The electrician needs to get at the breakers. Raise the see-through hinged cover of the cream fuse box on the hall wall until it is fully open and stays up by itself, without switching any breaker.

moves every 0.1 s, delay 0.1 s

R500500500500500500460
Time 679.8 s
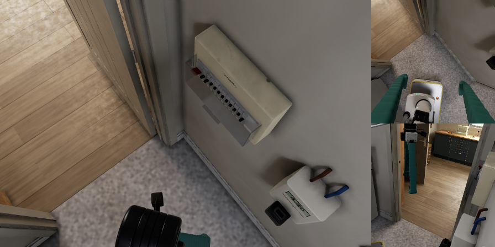C570 R482741250500600500599500487190e451686136

R502501508504501498460
R506502519511503494460
R508502527516505491500
R509503530518505490460
R509502530519505490460
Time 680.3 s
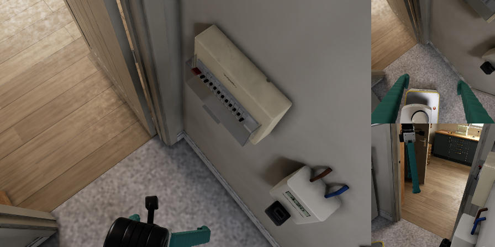C570 R485742258509599513598493482175e450686130

R509503530520505490460
R509502530520505490460
R509502530520505490460
R509502530520505490460
R509502530520504490460
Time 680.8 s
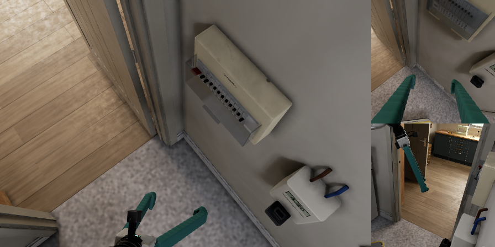C570 R490744274529587539593483469130e448687111

R509502530520504491460
R509502530519504491460
R509502529519504490460
R508503530519504490460
R508502529519504491460
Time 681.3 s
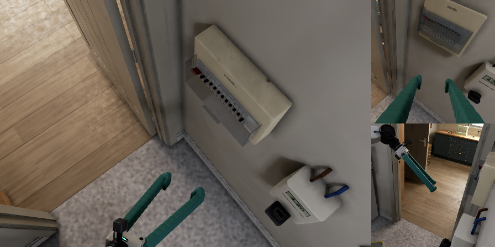C570 R495745289548565560586479454085e452689099

R508503529518504491460
R507503528517503491460
R507502528517503491460
R508502527517504491460
R507503528517504491460
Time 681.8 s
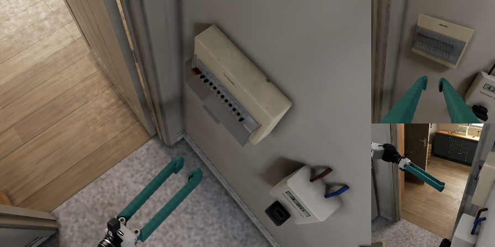C570 R499747304561536570579481442040e455688103

R507502528517505490465
R508502529517505490500
R508502529517505490500
R508501527517505490500
R507502526516505491500
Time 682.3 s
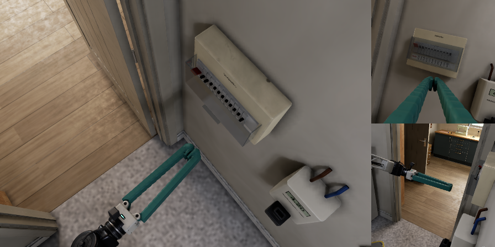C570 R503748318570505571571487431000e451686127

R507502525515505491500
R507501524515505491500
R507502523515505491500
R508502522515505491500
R508502521514505491500
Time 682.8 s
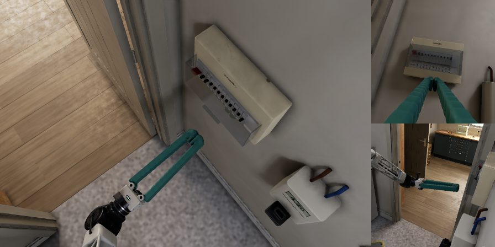C570 R507749331574478564565496424000e445688163

R506502514510504493500
hold
R501498499
hold
hold
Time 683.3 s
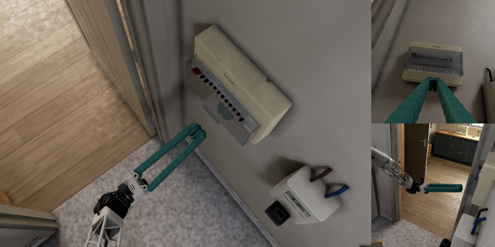C570 R508749336574466558562500421000e443694185

R511493509502500498500
R521486518504500496500
R527486522505501494500
R524487519505500494500
R520489517504500494500
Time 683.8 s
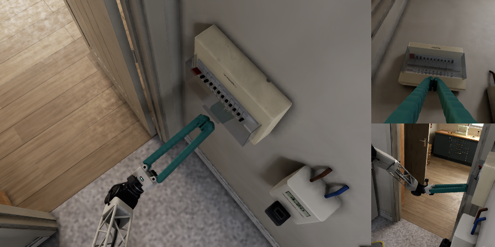C570 R516745343572459555561500421000e446696192

R515486511503500495500
R508487507
R502486501501499499500
R495487496
R491486492
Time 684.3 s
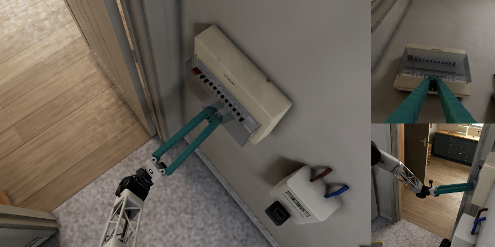C570 R521738346570453554561500421000e449698198

R485487488499500501500
R481486486498500502500
R480481484498500503500
R481478484497500503500
R481474485497500503500
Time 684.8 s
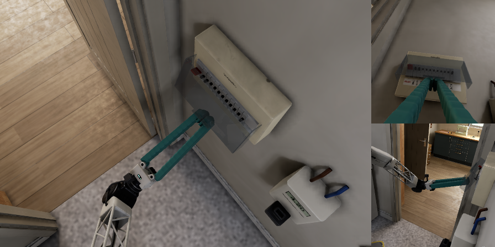C570 R513730340572457555561500421000e446694186

R482470486497500504500
R485467488497499504500
R488464490497499504500
R492462493497499504500
R495462496497499504500
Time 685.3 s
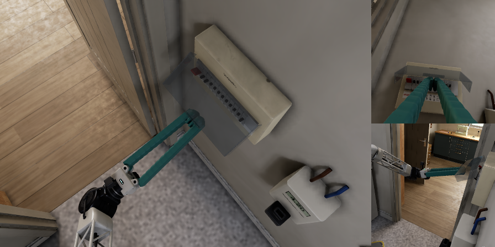C570 R505714334575465557561500420000e445689165

R499465498497499503500
R501469500497499502500
R503474503498499502500
R504477503499499501500
R505484504
